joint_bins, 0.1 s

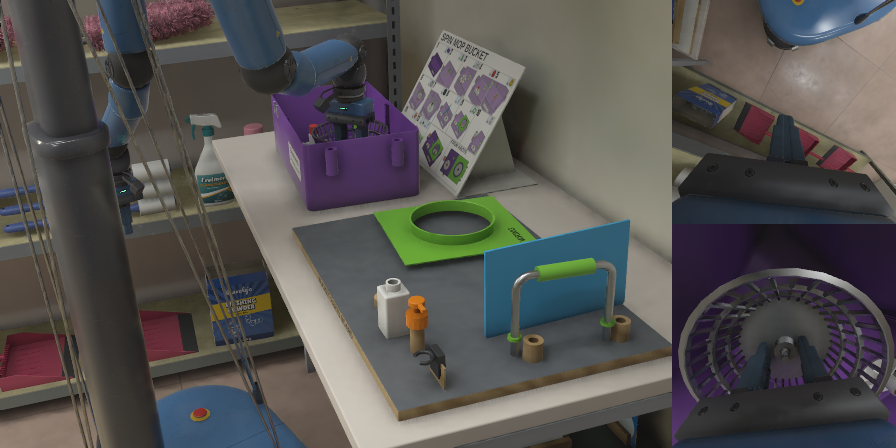R joints -31 19 69 0 -88 6, 481 22 880, 0 0 -100, -42 91 0, 40. L joints 92 -8 59 0 -52 0, 72 431 670, 0 0 -100, -100 -3 0, 0. Torso joints 820. Base. Camera -422 -1358 1487, 47 77 -43, 84 -55 -6

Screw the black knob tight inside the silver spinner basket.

128 127 134 128 123 128 108 128 128 128 128 128 128 0 128 128 128 128
